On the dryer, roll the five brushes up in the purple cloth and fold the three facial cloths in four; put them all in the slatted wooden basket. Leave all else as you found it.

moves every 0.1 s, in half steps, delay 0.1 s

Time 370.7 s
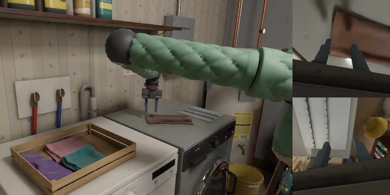C514 R603572595500600500545500589051e730516605 L510598547500600500599500511043e482504429

L501530493501498501500
L501528493501496501500
L501528493
L501524496500498500500e503522517
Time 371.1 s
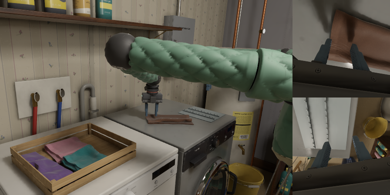C514 R603572595500600500545500589051e730516605 L510605546500600500599500512043e481508429

L501516496e503516514
Le503510511
hold
hold
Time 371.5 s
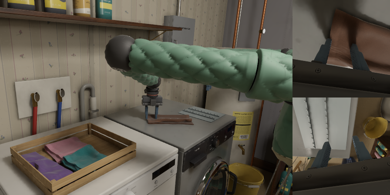C514 R603572595500600500545500589051e730516605 L510607546500600500599500513043e481508430

hold
L500500497
L500504497
L500504497
L500504497
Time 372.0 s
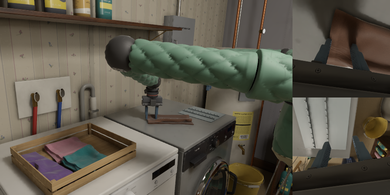C514 R603572595500600500545500589051e730516605 L510608546500600500599500513043e481509430

L500504497
L500504497500500500496
L501502499
L504502498500500500496
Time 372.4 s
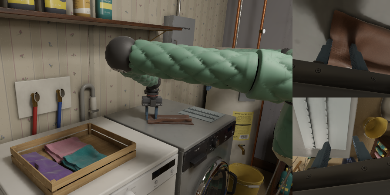C514 R603572595500600500545500589051e730516605 L510608546500600500599500513040e481509430

L506502497
L507504498500500500496
L508504497
L508502497500500500496
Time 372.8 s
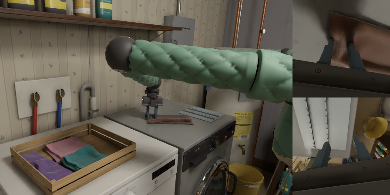C514 R603572595500600500545500589051e729516605 L511608546500600500599500513032e481509430

L507502498
L507502498500500500496
L507504498
L506504497500500500496
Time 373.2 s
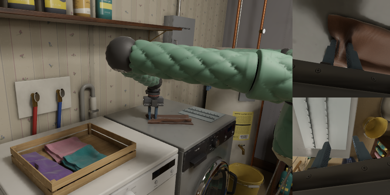C514 R603572595500600500545500589051e729516605 L512608547500600500599500513024e482509431

L507502496
L507502496500500500496
L507504498
L507504498500500500496
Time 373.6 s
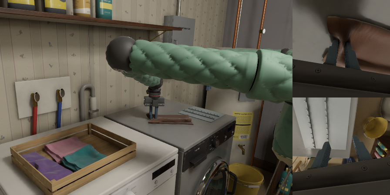C514 R603572595500600500545500589051e729516605 L513608547500600500599500513016e482509431

L507502498
L507504498500500500496
L507504498
L507502496501500499497
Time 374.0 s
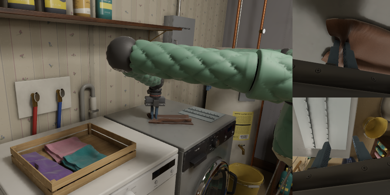C514 R603572595500600500545500589051e729516605 L514608547499600500599501513011e482509432

hold
L503504497
hold
L503504497500498500497
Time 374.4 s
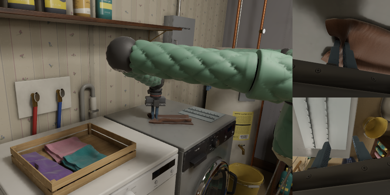C514 R603572595500600500545500589051e729516605 L515608547500600500599500513009e482509432

hold
L501502496500500500500
hold
hold
L501488496
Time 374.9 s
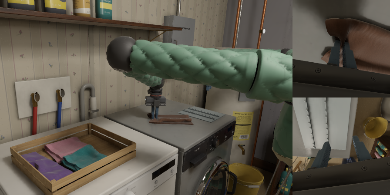C514 R603573595500600500545500589051e729516605 L515608547499600500599501513008e482509432

L500474494500496497500
L501464493500494497500
L500460492500492500500
L501458487500492500500e501482499
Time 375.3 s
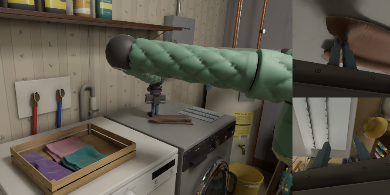C514 R603572595500600500545500589051e730516605 L515602546500600500599500516008e481507430

L501454484500490500500
L501450476500486500500
L500452467500484500500
L499448460501482499500
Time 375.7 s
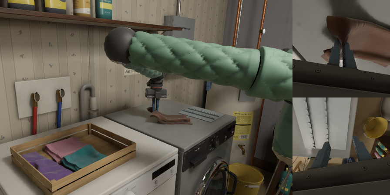C514 R603572595500600500545500589051e730516605 L515593542500600500597500525008e481501425

L500448456500480500500e495480470
L500446453499478499500e498470470
L503446453499480499500e496476466
L501446452500480500500e496480463
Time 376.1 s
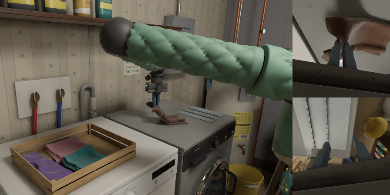C514 R603572595500600500545500589051e730516605 L515583533501600500592500538008e479494416

L500446453500480500500e496482463
L501446452500478500500e497478462
L501446452499478499500e499478463
L503446448500478500500e500476459
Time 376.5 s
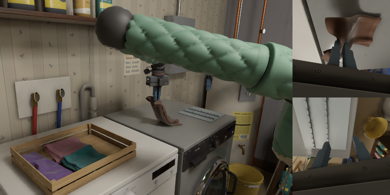C514 R603572595500600500545500589051e730516605 L515572524500600500586500551008e479489405

L503444448500478500500
L503446448500478500500
L501448449499478499500
L502452455499482499500
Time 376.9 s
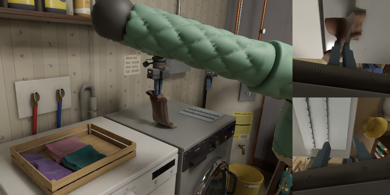C514 R603572595500600500545500589051e730516605 L516561514500600500577500564008e479484394

L502458463499484499500
L502462472500488500500
L504468476500490500500e504486487
L504472479500490500500
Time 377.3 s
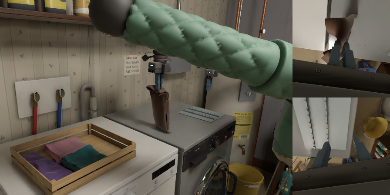C514 R603572595500600500545500589051e730516605 L516554508500600500571500571008e480481387

L504472481500492500500
L502478486500494500500
L501482490500496500500
L500488492
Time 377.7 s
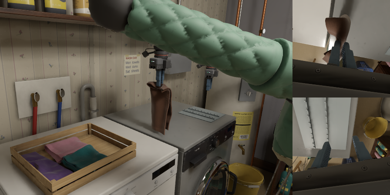C514 R603572595500600500545500589051e730516605 L517550505500600500568500574008e480478385

hold
hold
hold
hold
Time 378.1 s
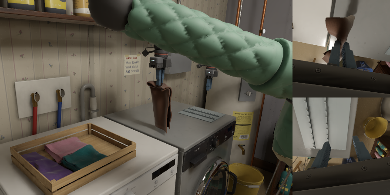C514 R603572595500600500545500589051e730516605 L517549505500600500568500574008e480478384

hold
hold
hold
hold
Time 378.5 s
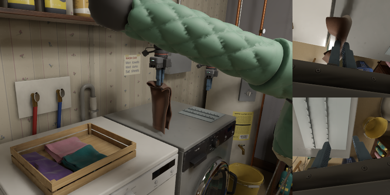C514 R603572595500600500545500589051e730516605 L517549505500600500568500574008e480478384

hold
hold
hold
hold
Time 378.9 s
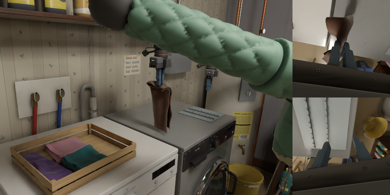C514 R603572595500600500545500589051e730516605 L517549505500600500568500574008e480478384

hold
hold
hold
hold
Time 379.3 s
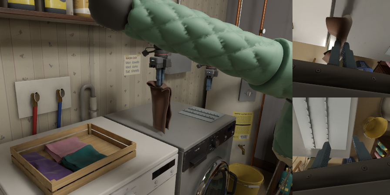C514 R603572595500600500545500589051e730516605 L517549505500600500568500574008e480478384

hold
hold
hold
hold
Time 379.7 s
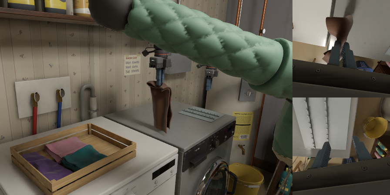C514 R603572595500600500545500589051e730516605 L517549505500600500568500574008e480478384

hold
hold
hold
hold
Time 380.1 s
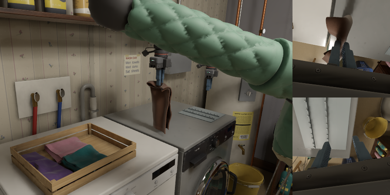C514 R603572595500600500545500589051e730516605 L517549505500600500568500574008e480478384

hold
L510502510501498499500
L520506522
L526512528
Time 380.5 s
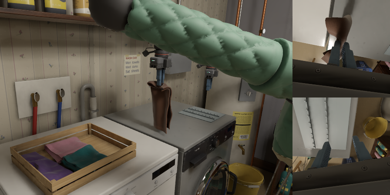C514 R603572595500600500545500589051e730516605 L518550507501600500567499574008e480478387

L528514526
L525516523e503498547
L522518521e503502547
L522520521
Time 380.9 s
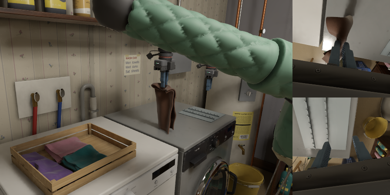C514 R603572595500600500545500589051e730516605 L523554513501600500567500574008e481478395

L523524519
L522526521
L520528519
L520528519
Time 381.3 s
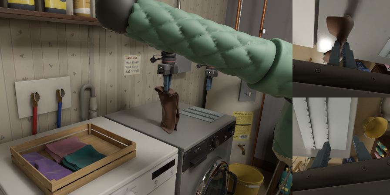C514 R603572595500600500545500589051e730516605 L528560518501600500567500574008e481480402

L522528521
L522528521
L523528522e506512549
L522528521
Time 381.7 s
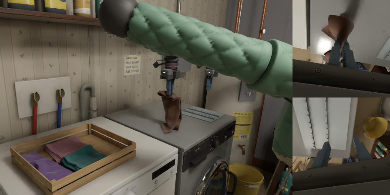C514 R603572595500600500545500589051e730516605 L532566522501600500567499574008e481482410

L523528522
L523530522
L523530522
L523530522
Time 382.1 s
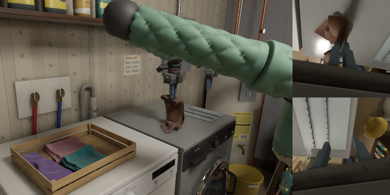C514 R603572595500600500545500589051e729516605 L537573528501600500567500574008e482485418

L523530522
L525528523
L525530523e511518552
L526528525
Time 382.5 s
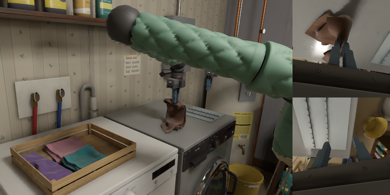C514 R603572595500600500545500589051e729516605 L542579533501600500567499574008e484487426

L525526526
L528526526503498500500
L526526525504498498500
L529526525506500497500
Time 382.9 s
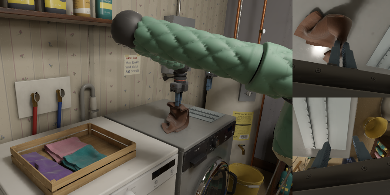C514 R603573595500600500545500589051e729516605 L547586539501600501567499574008e486491434

L526524525504500496500
L526524525504500496500
L526522525e511522538
L528520523506500497500e512520536
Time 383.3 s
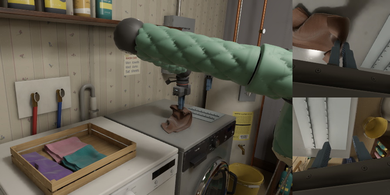C514 R603572595500600500545500589051e729516605 L553591544503600503567495574008e488495440

L528520523506500497500
L525520521506498497500
L522518521505498494500
L523516519505500494500
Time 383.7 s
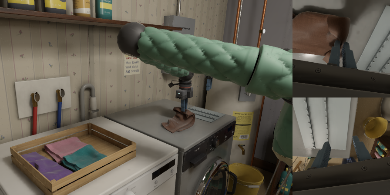C514 R603572595500600500545500589051e729516605 L558596550506600507566491574008e489499445

L523516519505500494500
L525516521507500496500
L520514519507500496500
L514508511
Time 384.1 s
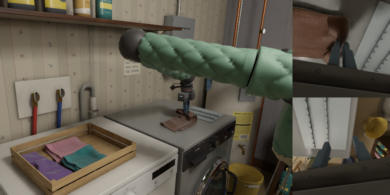C514 R603572595500600500545500589051e729516605 L562599554509599510566486573008e490503449

hold
hold
hold
hold
